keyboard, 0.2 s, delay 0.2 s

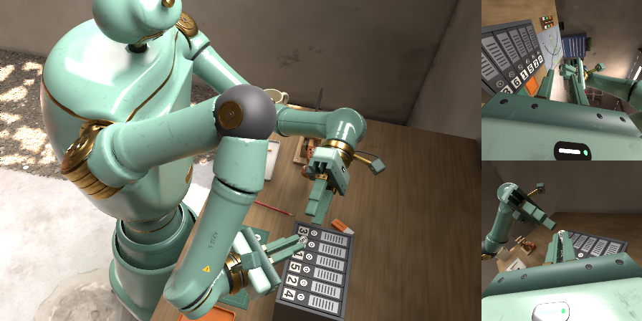R 98 625 365, 85 17 49, 47 16 -87, 6. L 141 609 422, -40 29 -87, -44 -89 -10, 30. Camera 882, 0 73 68, 100 0 0

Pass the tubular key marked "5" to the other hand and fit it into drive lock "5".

R> f1 x6 L> f1
